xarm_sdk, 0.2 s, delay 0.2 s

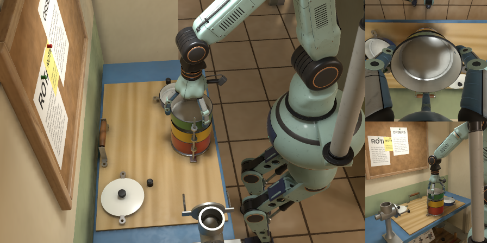R 351 115 168, -1 0 -100, 37 93 -1, 125, tips 0 -71 148, 61 35 148, -61 35 148. Base. Camera 334 947 1095, 3 -64 -76, -100 -5 0
arm.set_servo_cartesian([351.4, 115.2, 168.4, -179.6, -0.2, 158.2])
arm.set_gripper_position(747)
arm.move_thumb(0.0, -70.5, 147.8)
arm.move_index(61.0, 35.3, 147.7)
arm.move_middle(-61.0, 35.2, 147.8)
base.move(0.0, 0.0, 0.0)

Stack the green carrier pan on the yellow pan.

arm.set_servo_cartesian([351.3, 115.2, 152.1, -179.7, -0.2, 158.2])
arm.set_gripper_position(660)
arm.move_thumb(0.0, -57.0, 150.3)
arm.move_index(39.0, 22.5, 150.1)
arm.move_middle(-38.7, 22.6, 150.2)
base.move(-0.2, 0.0, 0.0)
